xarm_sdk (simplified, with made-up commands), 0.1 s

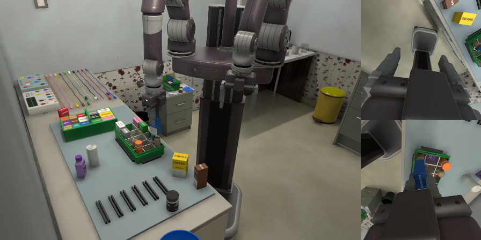R 329 -216 180, 0 0 -100, 95 -32 0, 26. L 336 101 299, 0 0 -100, 0 -100 0, 94. Base. Camera 1185 134 718, -83 -24 -50, -28 96 2
right.set_servo_cartesian([329.1, -216.0, 180.5, 179.9, 0.0, 71.6])
right.set_gripper_position(231)
left.set_servo_cartesian([335.8, 100.5, 298.6, -180.0, 0.1, 0.0])
left.set_gripper_position(850)
base.move(0.0, 0.0, 0.0)

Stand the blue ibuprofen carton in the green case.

right.set_servo_cartesian([298.0, -252.6, 176.4, 180.1, 0.2, 56.1])
right.set_gripper_position(221)
left.set_servo_cartesian([335.7, 100.6, 298.6, -179.9, 0.1, 0.0])
base.move(0.1, 0.1, 0.0)
